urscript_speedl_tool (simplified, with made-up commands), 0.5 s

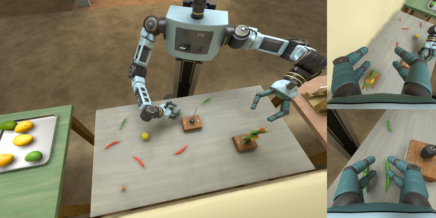R 74 812 483, 70 57 44, 53 0 -85, 25, tips 19 -21 131, 19 20 132, -19 21 131, -19 -20 131. L 381 504 289, -56 64 -52, -68 0 73, 55, tips 19 35 131, 19 -36 131, -19 -35 131, -19 35 131. Base. Camera 1719, 0 86 52, 100 0 0

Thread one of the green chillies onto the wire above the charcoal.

right: speedl(in_tool([-0.015, 0.002, 0.011, 0.01, 0.00, -0.01]), a=5)
right: rq_move(197)
right: set_thumb([0.000, 0.000, 0.000])
right: set_index([0.000, 0.000, 0.000])
right: set_middle([0.000, 0.000, 0.000])
right: set_ring([0.000, 0.000, 0.000])
left: speedl(in_tool([0.000, 0.000, 0.000, 0.00, 0.00, 0.00]), a=5)
left: rq_move(129)
left: set_thumb([0.000, 0.000, 0.000])
left: set_index([0.000, 0.000, 0.000])
left: set_middle([0.000, 0.000, 0.000])
left: set_ring([0.000, 0.000, 0.000])
set_base([0.000, 0.000, 0.000])
